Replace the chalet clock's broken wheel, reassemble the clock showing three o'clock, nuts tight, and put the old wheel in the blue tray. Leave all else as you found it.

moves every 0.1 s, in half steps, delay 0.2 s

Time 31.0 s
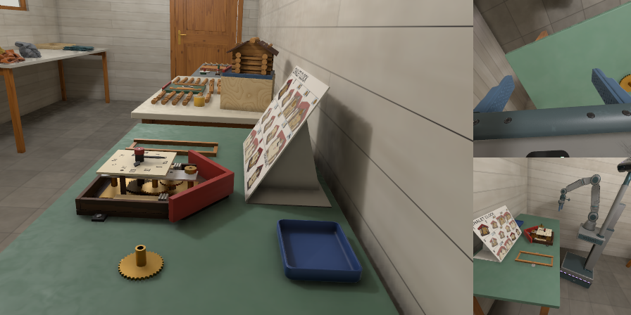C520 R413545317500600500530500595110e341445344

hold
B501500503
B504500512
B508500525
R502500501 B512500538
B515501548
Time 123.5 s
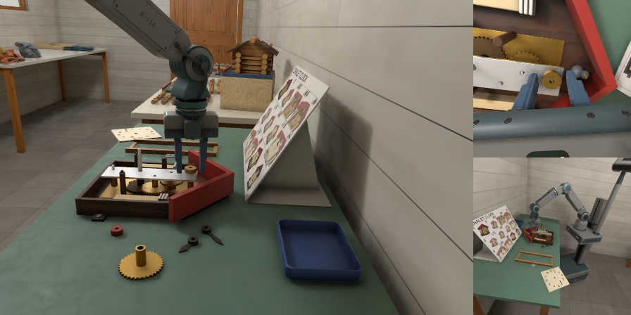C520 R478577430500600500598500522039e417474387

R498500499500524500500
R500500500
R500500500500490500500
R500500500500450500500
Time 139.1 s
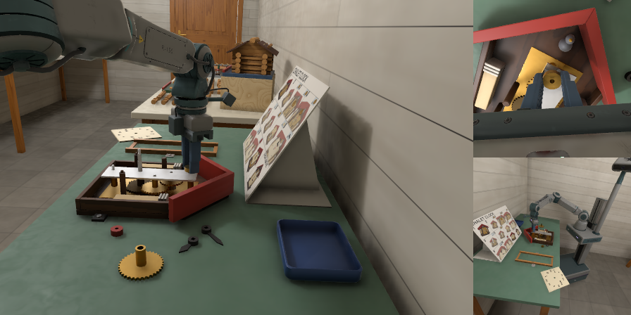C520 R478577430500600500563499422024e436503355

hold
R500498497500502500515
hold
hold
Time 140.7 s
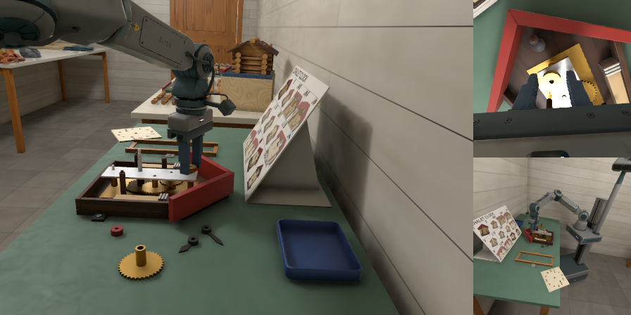C520 R478577430500600500450500414039e433495358

R500500500500612500500
R498498499500614500500
R500498500499614502500e487476521
R502500501499612502500
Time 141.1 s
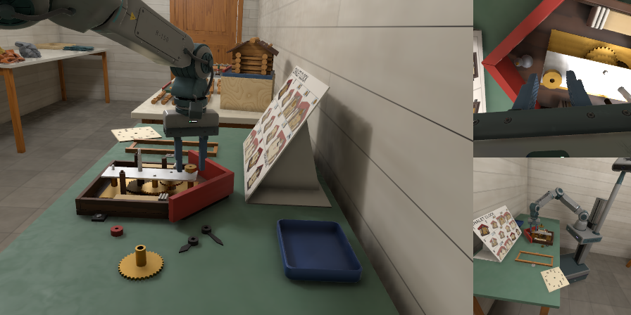C520 R478577430500600500402500480039e431489362

R501502498500612500500
R499500502500612500500
R499498502500612500500e485480524
R500500500499612502500
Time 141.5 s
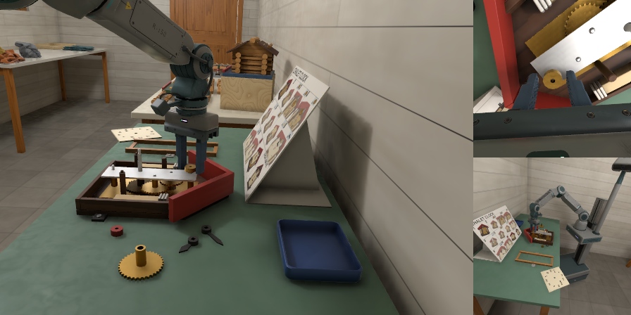C520 R479577430500600500420500560039e427483368

R498500499500612503500
R500498500500612500500
R500500500500612500500e485484527
R500500500500612500500
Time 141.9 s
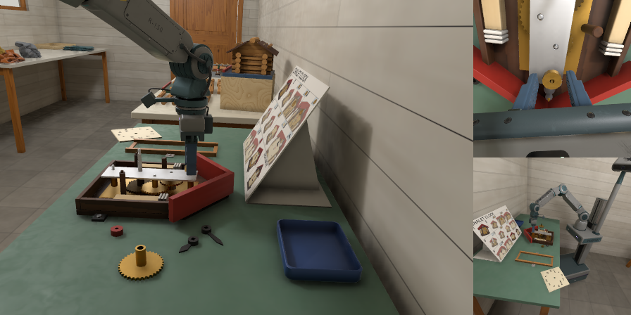C520 R478577430500600500492500600039e424479374

R501502498500614500500
R499500502500612500500e485488529
R499500502499612502500
R500500500500604500461
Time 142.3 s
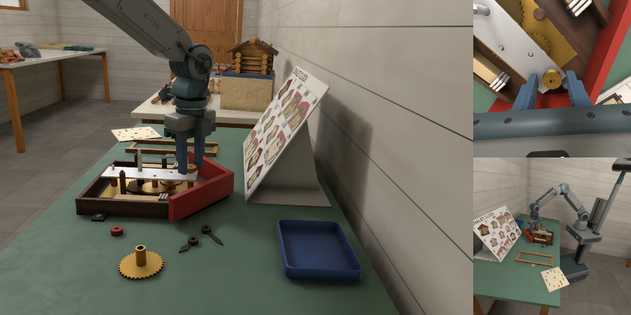C520 R479577430500600500570500572039e420476380

R500498500500566500500
R500500500500524500500
hold
R500500497500490500500
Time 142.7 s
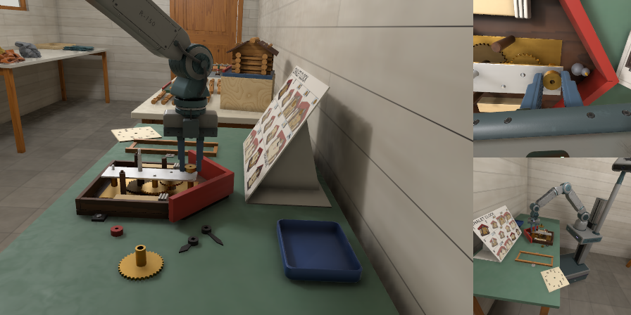C520 R478577430500600500599500510024e417474386

R498500499500450500500e510506480
R498500499500408500500
R500498500500386500500
R501498498500382500500
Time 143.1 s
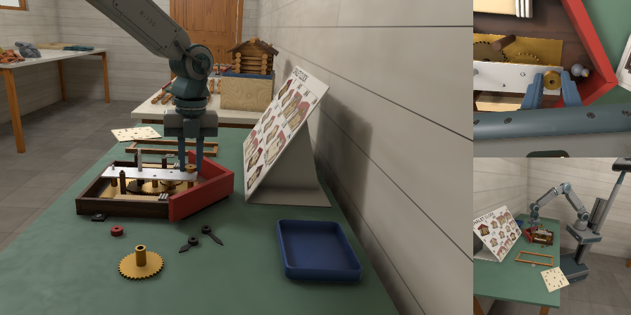C520 R478577430500600500597500524024e418474384

R501498498501384498500e519514463
R501498498501384498500
R501498498501382498500
R500498500501382498500
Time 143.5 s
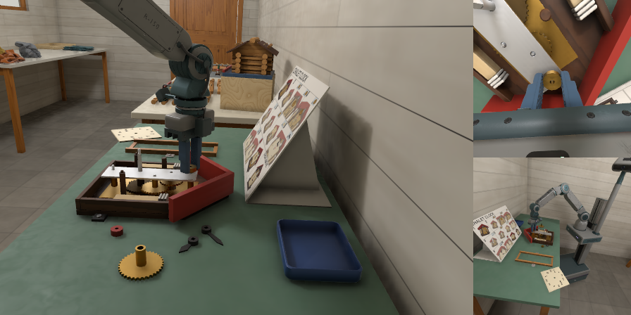C520 R478577430500600499546500589024e421477377

R502498501501384498500e519522466
R502498501503384500500
R502498501503382500500
R502498501501382498500
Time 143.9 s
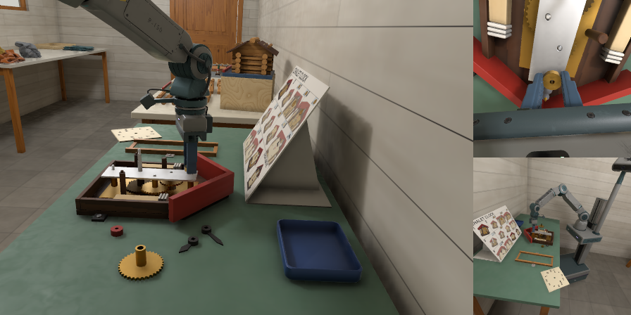C520 R478577430500600499460501592024e425481371

R502498501501384498500e518528470
R502496501501384498500
R502496501503382500500
R500496500503382500500e514528475
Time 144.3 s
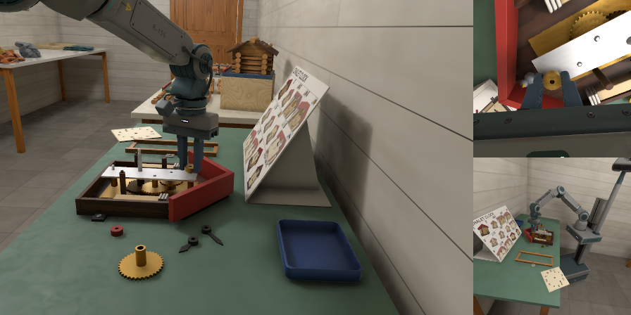C520 R478577430500600499404500528024e429486365

R500496500501384498500
R500496500501384498500
R500494500501382498500e513530479
R499494502501382498500
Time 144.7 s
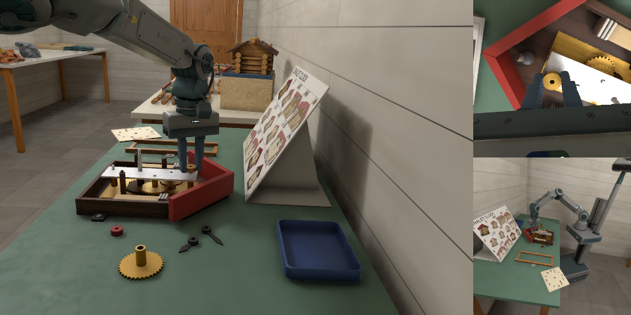C520 R478577430500600499417499444024e432492360

R500492500503384500500
R498492499503392500500e509522484
R498500499500432500500e508520488
R500502500500474500500
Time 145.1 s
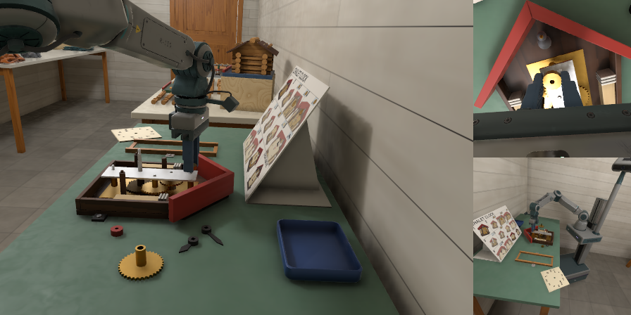C520 R479576430500600500490500401024e434498357

hold
hold
R498480499500502500500
R504460493500504500500
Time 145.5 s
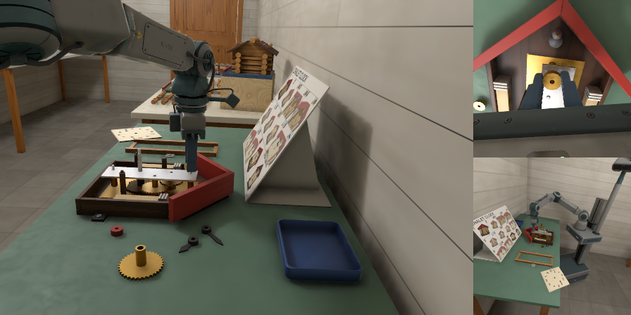C520 R478576430500600500521500402024e435500355

R521458473500516500500
R542470452500532500500
R563492428500548500500
R575518414500556500500e504520471
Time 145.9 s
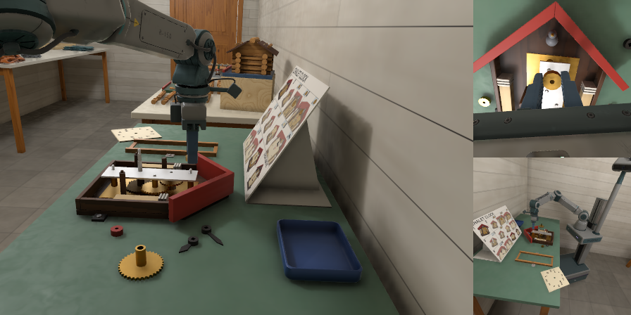C520 R480570428500600500516500401024e434497354

R573554417500560500500
R561580431499558502500
R537586458498540499500
R516578482498520499500
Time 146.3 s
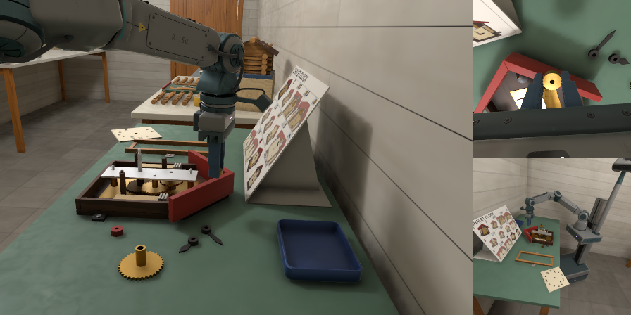C520 R495573411500600500476500403024e434501349

R504558495498508499500e510532498
R501538498
R500518500
hold
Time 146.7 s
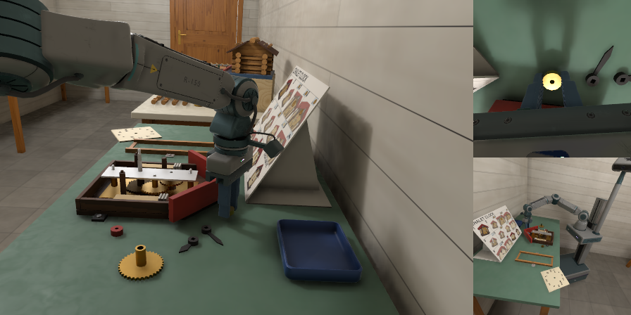C520 R500590405500600499457499410024e437509348

hold
R500500500502500501500
R500498500502500501515
hold
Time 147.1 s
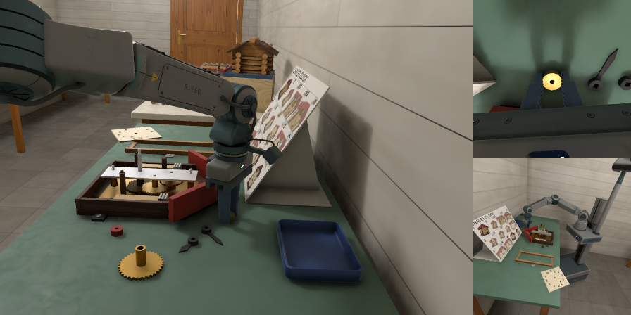C520 R500592405500600499457500410024e438510348

hold
hold
R500496500
R500482500
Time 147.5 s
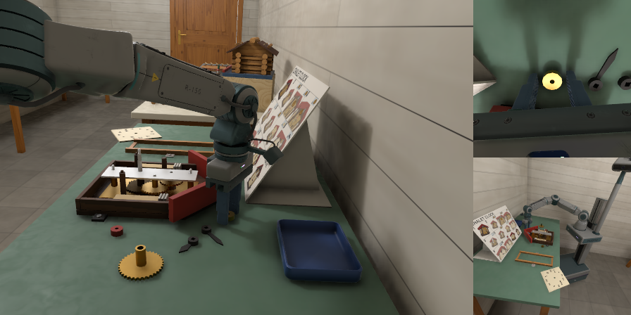C520 R500591405500600500457500410039e438510348

R499462502500498500527
R488434505500494500500
R474410512500488500500
R453402523500482500500e475442492
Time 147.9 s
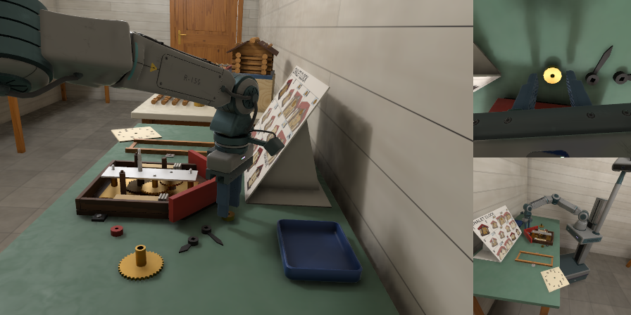C520 R500587405500600500457500410039e437508348

R438408531500476500500e472444489
R423422539500474500500e470444492
R411436544500476500500e470446495
R401458549500476500500e473454498
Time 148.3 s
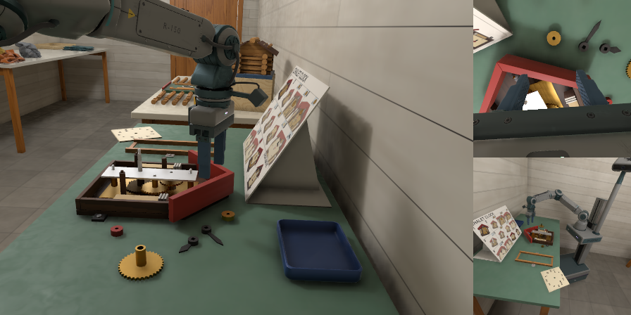C520 R489566410500600500471500404066e432495346

R397476551499476502500e477462501
R397494551499476502500e483472507
R401508549502478501500e491482511
R426524536502486501500
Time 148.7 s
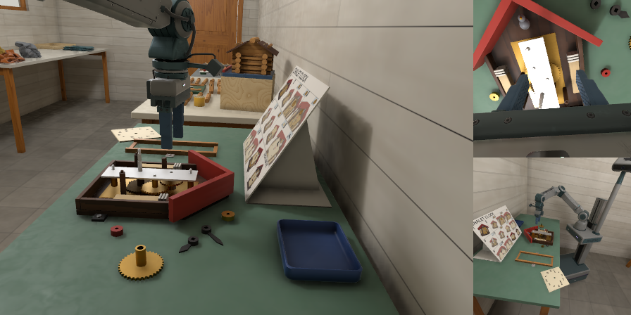C520 R468558421501600499489500401066e425485345

R453536523500492503500
R479550511
R493558505
R500548500
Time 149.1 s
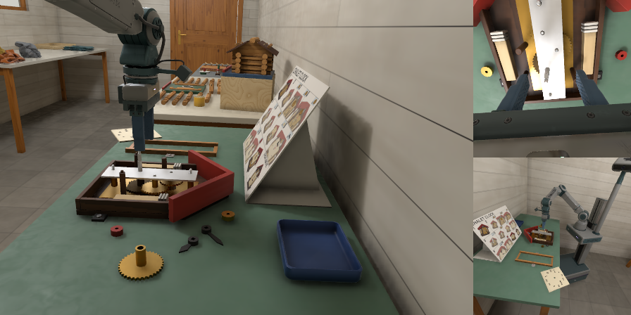C520 R454564428500600500499500400066e425483348

R500532500
R500516500
hold
hold
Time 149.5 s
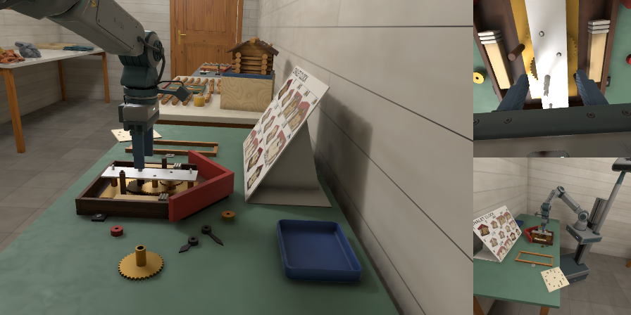C520 R453573428500600500499500400066e427486349

hold
R500514500
R500530500e511518502
R502538501e514522502
R500536500e511518502
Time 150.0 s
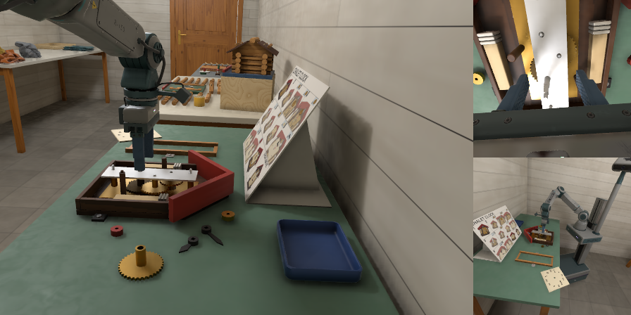C520 R453574428500600500499500400066e428487349

R500522500e504510501
Re500502500
hold
hold
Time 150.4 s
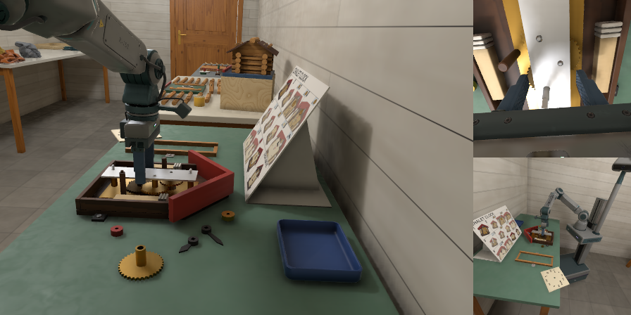C520 R454581428500600500499500400066e430491350

R500500500500500500460
R500500500500500500460
R500500500500500500460
R500500500500500500490
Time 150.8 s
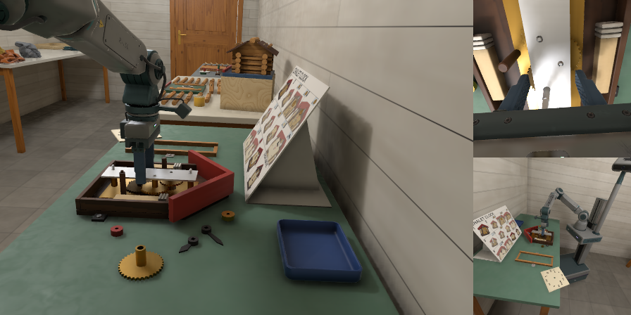C520 R454581428500600500499500400064e430491350

R500500500500500500490
R500500500500500500490
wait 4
R500480500
R500458500
R498436499
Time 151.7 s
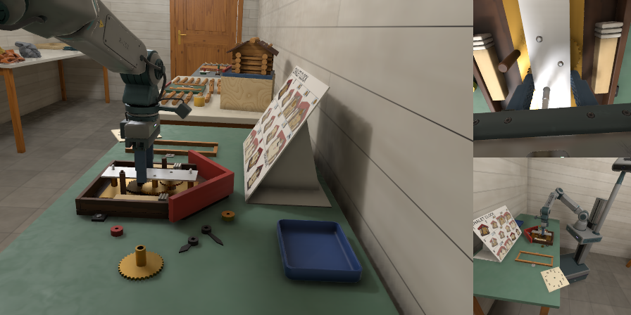C520 R454581428500600500499500400049e430491350

R499428502e481472491
R499430507
R498442517500506500500
R492464552500522500500
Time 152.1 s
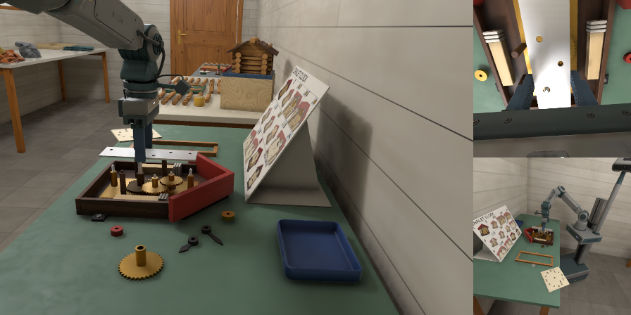C520 R453568428500600500499500400049e427486349

R486484586500540500500
R482502612500558500500e509500601
R481510622500570500500e509508614
R480518626500574500500e502514622
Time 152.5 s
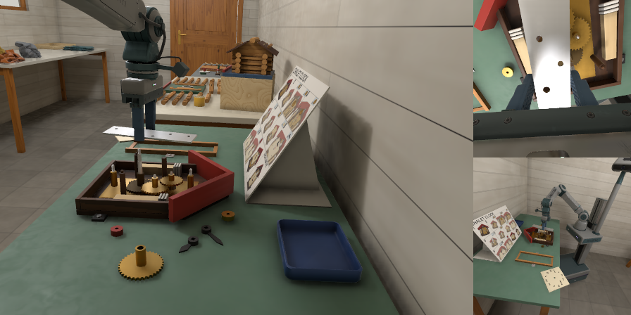C520 R452561442499600500477500403049e425482358

R481522627498576499500e497522622
R480526626500576500500
R480530623500574500500
R481536622501572498500
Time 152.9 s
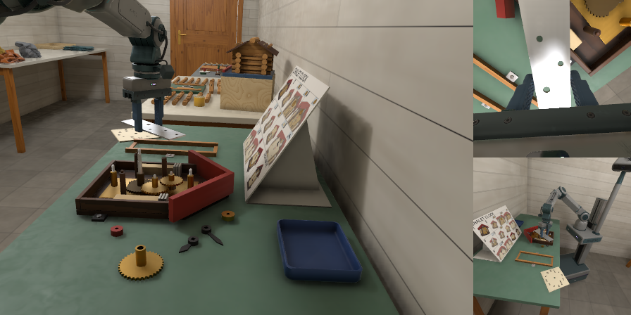C520 R447566469500600499429499430049e426485384

R481540622501572498500e474556615
R482550615500568500500
R485560602500560500500
R489564570500538500500
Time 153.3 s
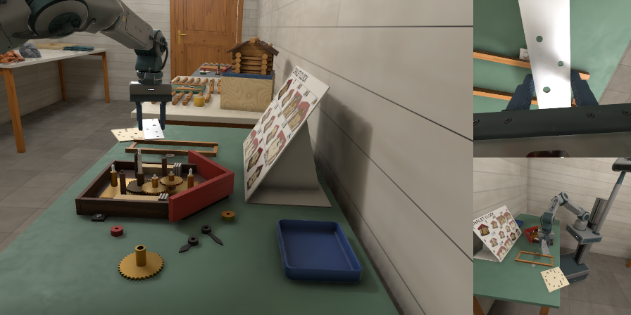C520 R443574496500600500403500477049e422495410

R495560536501516498500
R501548511
R502532501500502500500
R500516500
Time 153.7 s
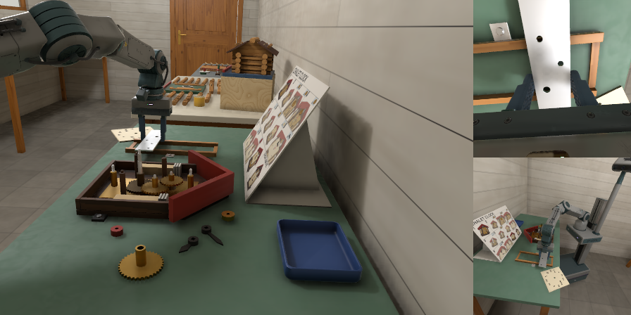C520 R441587509500600500400500501049e416508426

hold
hold
R501502498
R501500498500500500516
hold
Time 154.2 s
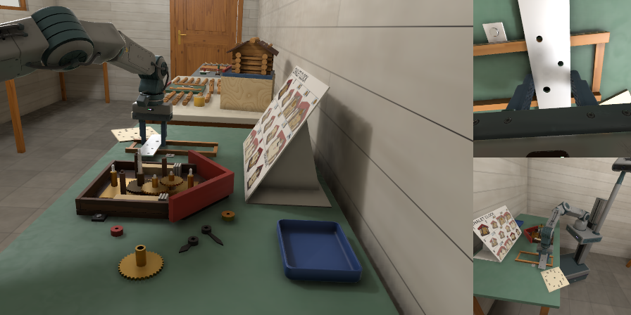C520 R441590509500600500400500502050e416511427

hold
R500500500
R500496500
R500482500
R501466496500500500464
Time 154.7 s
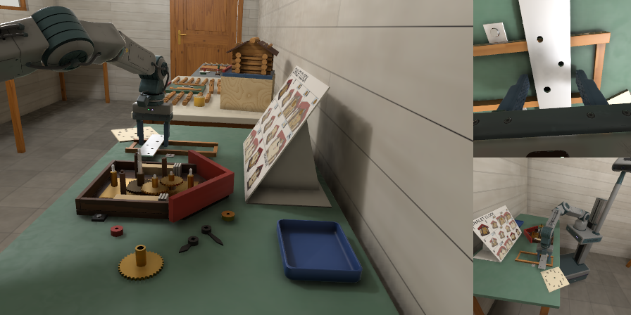C520 R441590509500600501400500502066e416511427

R507452480500502500500
R515444455498506499500e517452454
R525444426500514500500e528440429
R532452406500520500500e527432412
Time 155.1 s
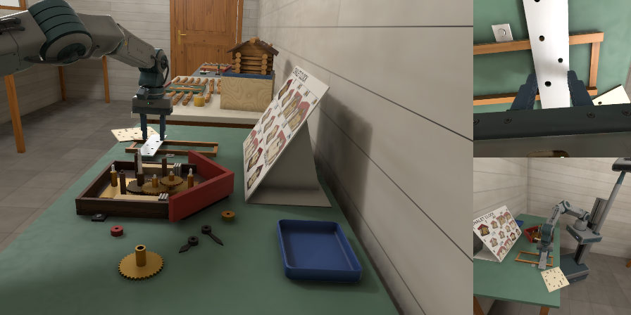C520 R441585509500600501400500502042e416507425

R535460393500522500500e522432405
R537468388499522502500e516440405
R538474387499524502500e511446409
R539480388499524502500e506452412
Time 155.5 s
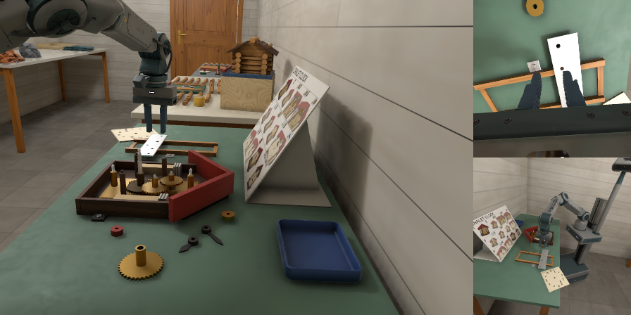C520 R448573489501600501401501515030e421492408

R539484388500522500500e500458415
R538490387500522500500e496464417
R538496387499522502500e495470421
R538502387499522502500e494474428
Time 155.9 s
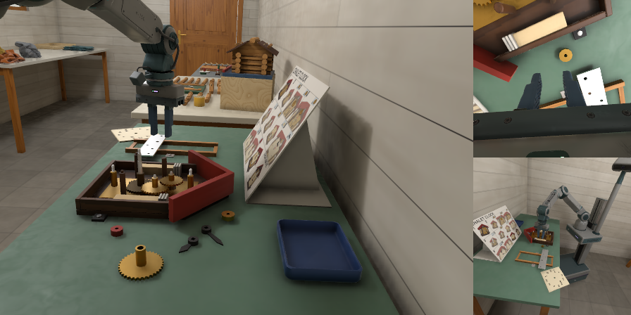C520 R457569464501600500405500532030e423482388

R538512393499520502500e496484432
R533522404500516500500e498492442
R523530435500510500500e503502463
R510530464e506508481
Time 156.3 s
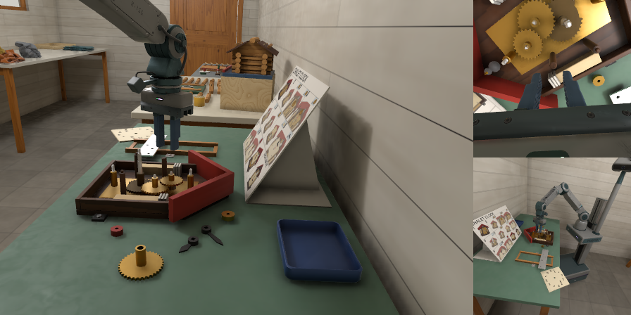C520 R464569440500600500412500547030e422476372

R503520487
R501506496
hold
hold
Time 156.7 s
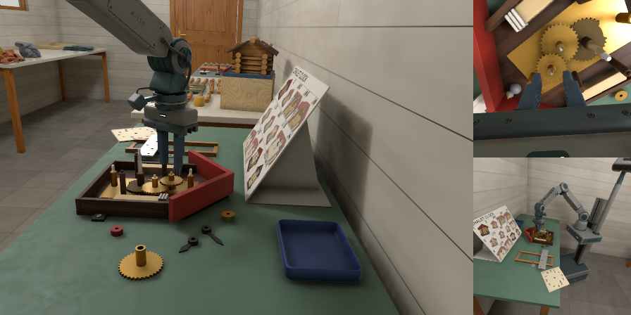C520 R468575430500600500414500551030e422477366

R500514500
R501530498
R502536501
R500532500
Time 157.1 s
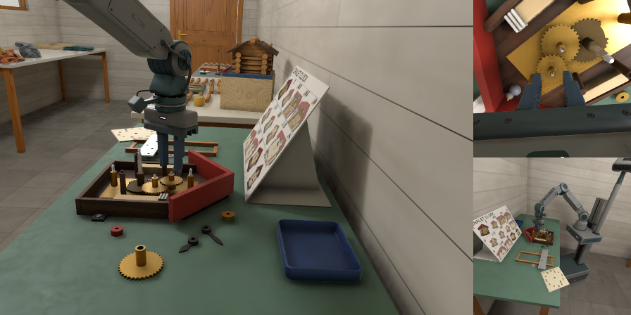C520 R468577430500600500414500551030e423477366

R500520500
hold
R500500500
R498500499500500500470
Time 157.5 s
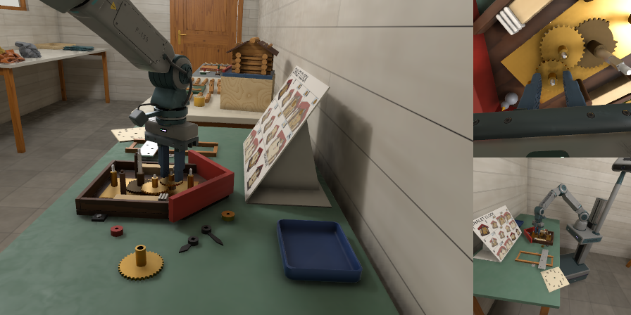C520 R468583430500600500414500551030e425480367

hold
hold
hold
hold
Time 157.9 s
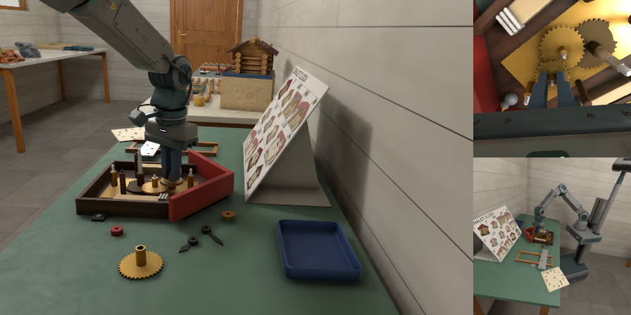C520 R468583430500600500414500551012e425480367

hold
R500478500
R500458500
R500438500
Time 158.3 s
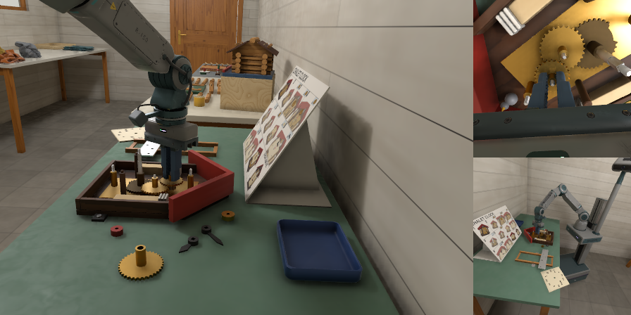C520 R468582430500600500414500551011e425480367

R502430504e480474493
R499428523500496500500e485480505
R493434550500492500500e492490525
R490452587500486500500e505508552
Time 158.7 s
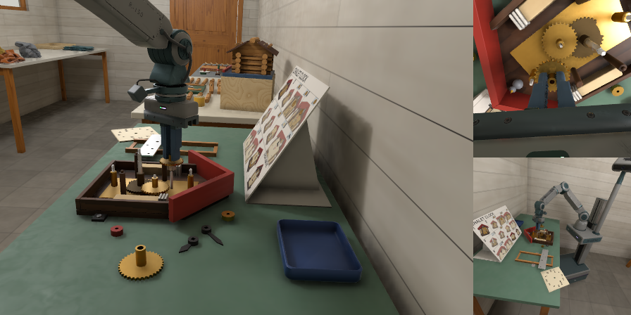C520 R468569431500600500414500551011e421475366

R489474613500482500500e515526574
R487506621500482500500e521544588
R487536619500482500500e522556591
R488568601500482500500e522564584
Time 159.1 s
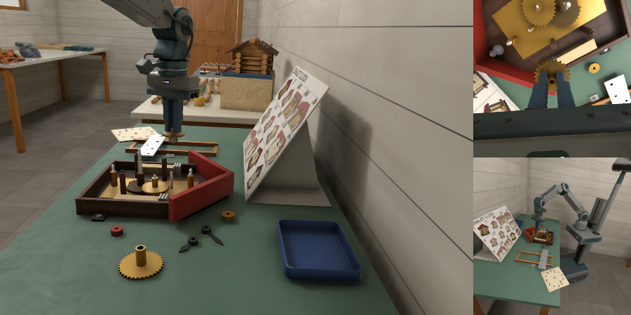C520 R466560447500600500409500543011e421476376

R491588583501482498500e520568571
R495590551501488498500e517560547
R499580523e514544526
R500556506501498498500e512528511
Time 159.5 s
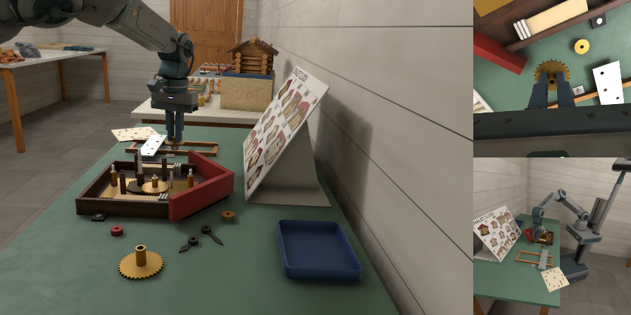C520 R463576471499600500404500529011e426490395

R500536500
R498518499
hold
hold
